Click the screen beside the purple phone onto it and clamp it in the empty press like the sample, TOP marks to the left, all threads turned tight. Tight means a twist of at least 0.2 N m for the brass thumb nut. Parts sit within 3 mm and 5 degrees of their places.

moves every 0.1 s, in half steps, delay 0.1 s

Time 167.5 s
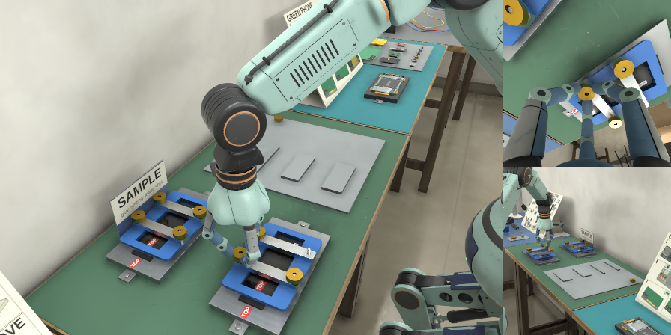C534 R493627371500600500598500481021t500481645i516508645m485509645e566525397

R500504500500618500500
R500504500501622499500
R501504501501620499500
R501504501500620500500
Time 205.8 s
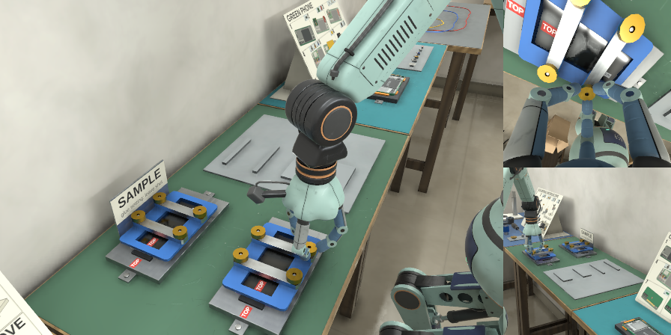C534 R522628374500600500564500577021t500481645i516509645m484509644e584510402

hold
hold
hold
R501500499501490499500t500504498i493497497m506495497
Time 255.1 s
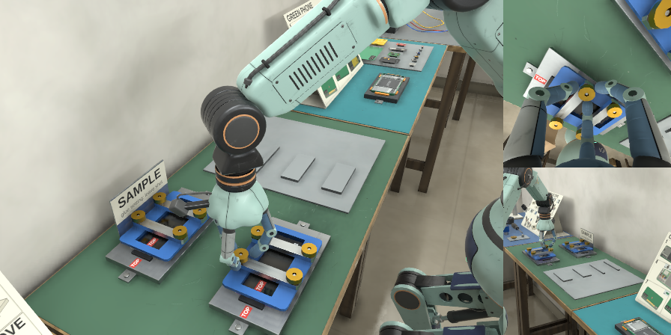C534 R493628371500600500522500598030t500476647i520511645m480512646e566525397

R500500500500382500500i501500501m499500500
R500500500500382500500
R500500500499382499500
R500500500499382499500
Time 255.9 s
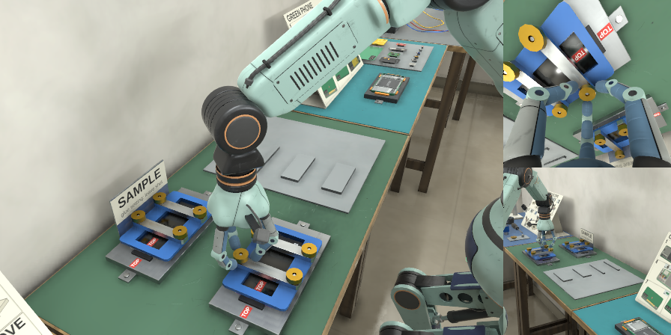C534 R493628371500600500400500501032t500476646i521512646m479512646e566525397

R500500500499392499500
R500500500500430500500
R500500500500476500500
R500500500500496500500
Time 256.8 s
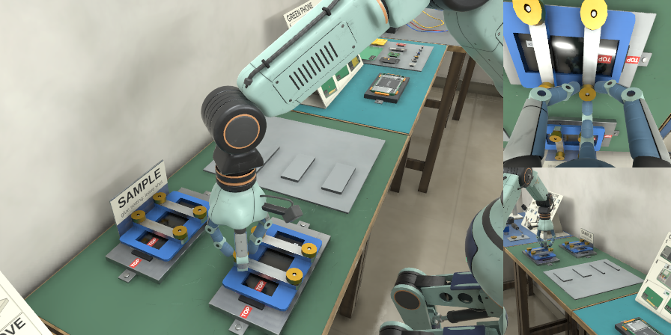C534 R493628371500600500419500442026t500480647i518510647m482511646e566525397

Rt500506497i492496496m507496496
R500500500500502500500t500510495i486492492m513492493
R500500500500504500500t500512494i484491491m515491492
R500500500500508500500t500512494i484491491m515491492
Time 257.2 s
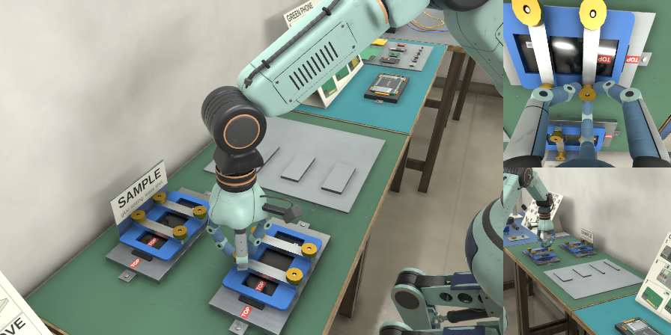C534 R493628371500600500418500443022t500482646i517510646m484510645e566525397

R500498500500518500500m514492493
R500498500500550500500
R500498500500582500500t500511495
R500498500501596501500
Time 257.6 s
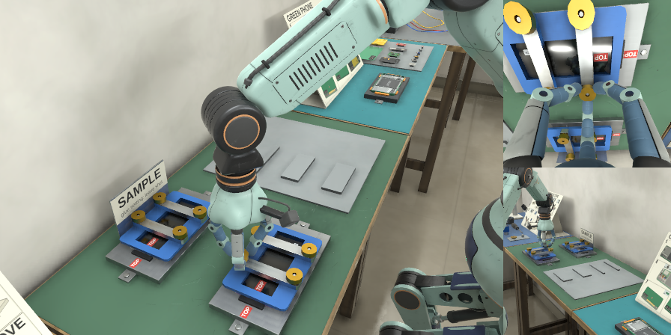C534 R493628371500600500409500459021t500482646i517509646m485510645e566525397

R500498500501600501500t500512494i483491491m514490492
R500498500500600500500t500514493i481490489m516489490
R500498500500598500500t500516492i478489487m519488488
R500498500500598500500t500514493i480490489m517489490
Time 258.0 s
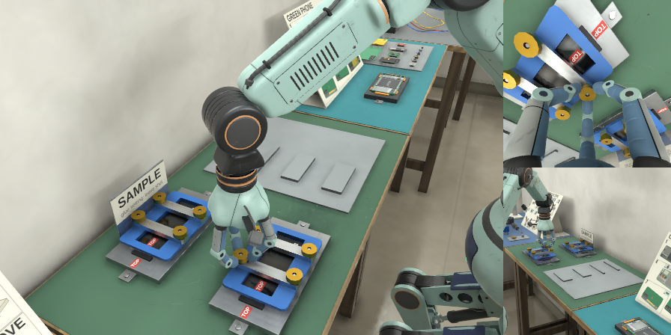C534 R493628371500600500405500531021t500482646i517509646m485510645e566525397

R500498500500600500500t500511495i484492492m513491493
R500498500500600500500
R500498500501598501500
R500498500501598501500
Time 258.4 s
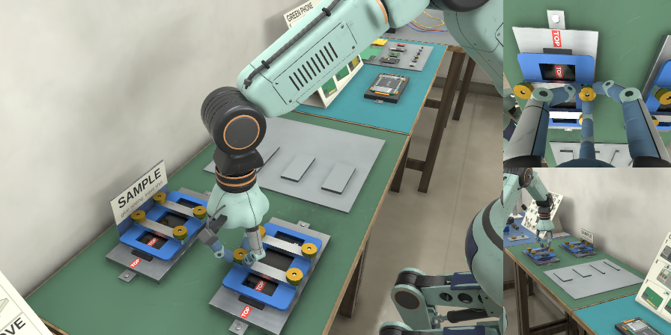C534 R493628371500600500460500591021t500482646i517508646m485510645e566525397

R500498500500598500500
R499498501500598500500
R499498501500598500500
R500498503501600501500t500514493i481493490m514488491
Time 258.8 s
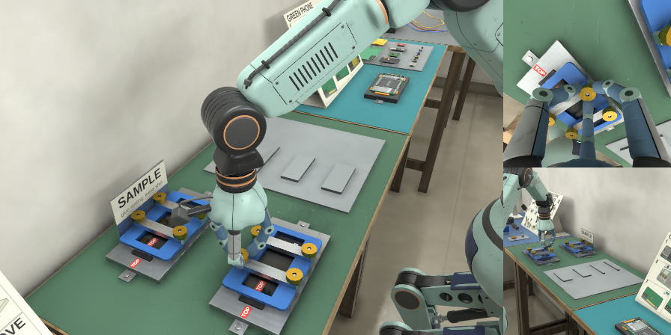C534 R493628371500600500522500597021t500482646i517508646m485511645e566525397

R500500503501592501500t500516492i478492488m516486489
R501500501500558500500t500518490i476493486m517483487
R501498499500522500500t500517491i476496487m516481487
Ri475498488m516480487
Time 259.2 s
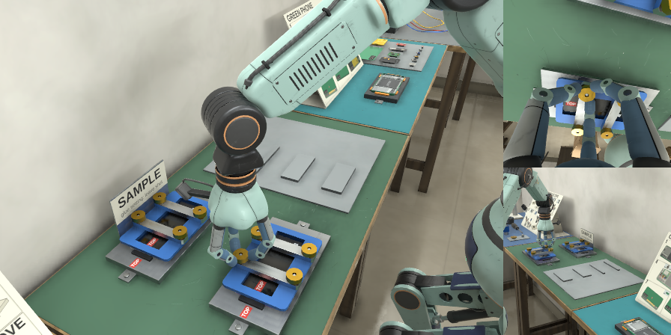C534 R493629371500600500574500567021t500482646i517504645m487513645e566525397

R501498501i475498487m516479487
hold
Ri474498487m516479487
Rt500509496i488497494m509491494
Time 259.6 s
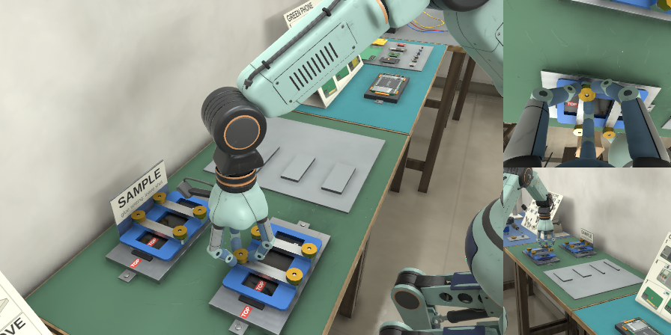C534 R493629371500600500575500566020t500482646i517505645m485511645e566525397

Rt500501500i500499500m501501500
R500498500t500498500i503499500m499502500
R500498500t500497500i504501500m497503500
hold
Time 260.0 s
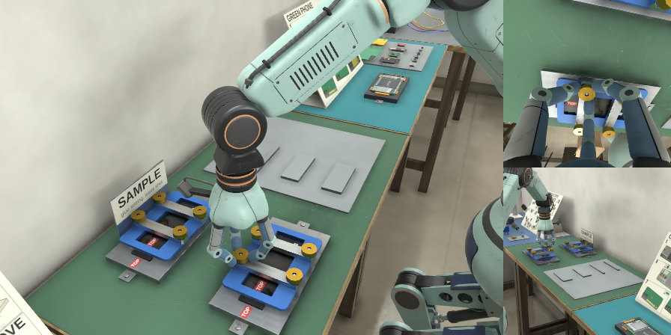C534 R493628371500600500576500566026t500479646i520506646m484513646e566525397

hold
Rt500499500i501502500m498500500
Rt500498500i501504501m497499501
R500500500500478500500m497498501
R500498500500438500500i500503501
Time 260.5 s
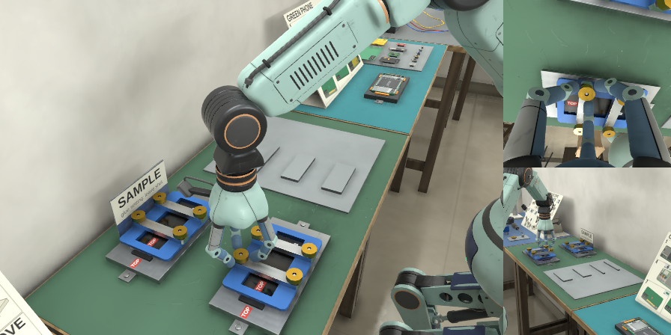C534 R493628371500600500574500567031t500477646i521510646m480514646e566525397

R500498500500410500500t500499500i500502500
R500496500500404500500m499500500
R500490500499404499500
R500482500499400499500
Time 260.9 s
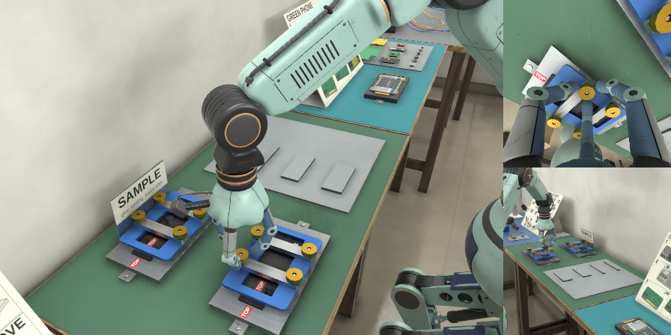C534 R493627371500600500519500598033t500475646i521512646m479513647e566525397

R504480507500400500500
R512480519500400500500
R517486531500402500500
R519488536500402500500
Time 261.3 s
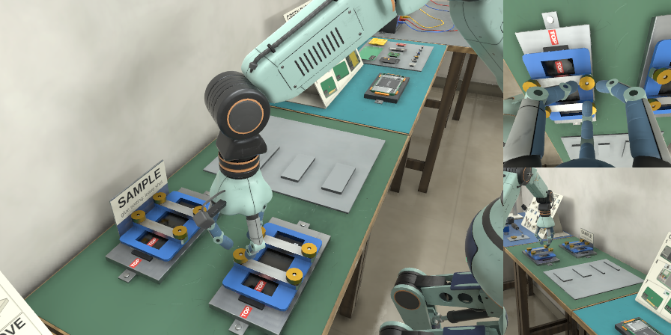C534 R495623374500600500447500585033t500475646i521512646m479513647e568522399

R521494538500400500500
R519498539500402500500
R518506535500402497500
R513514523500402497500
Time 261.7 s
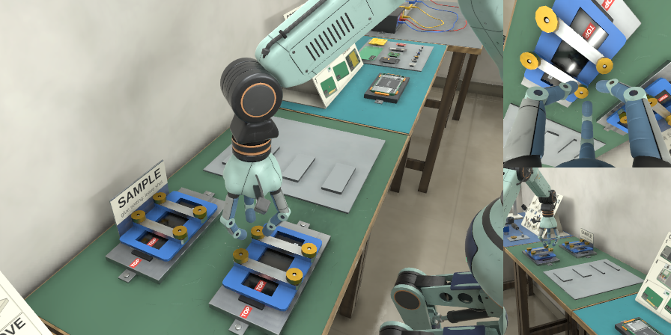C534 R499622382499600500404499527033t500475646i521512646m479513647e573518403

R506520513500400500500
R504522507500400500500
R501518504500424500500
R501516501500464500500
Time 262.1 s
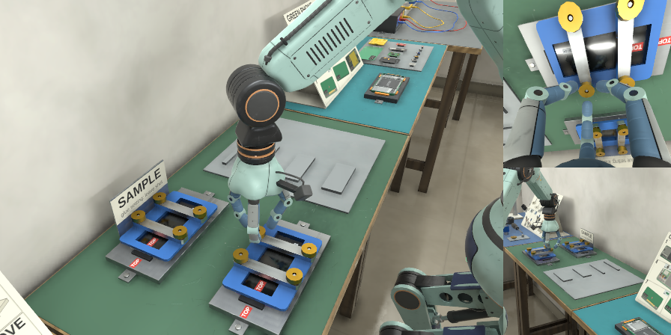C534 R501626385500600500410500456033t500475646i521512646m479513647e572518404

R500512500
R500506500
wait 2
Rt500504500i496498500m504497500
hold
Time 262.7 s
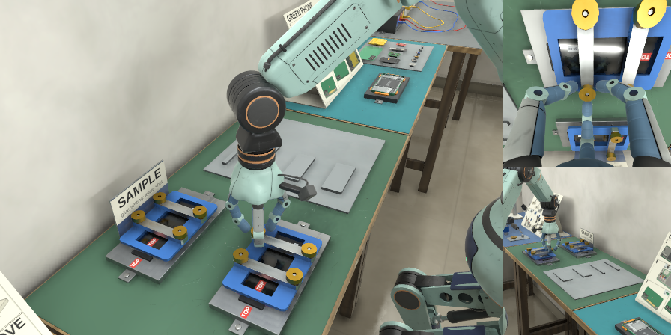C534 R501628385500600500414500449033t500475646i521512646m479513647e572519404

Rt500504500i496498500m504497500
R500500500500502500500t500504500i496498500m504498500
Rt500503499i495497498m505497498
R500500500500504500500t500510495i486492492m514492492
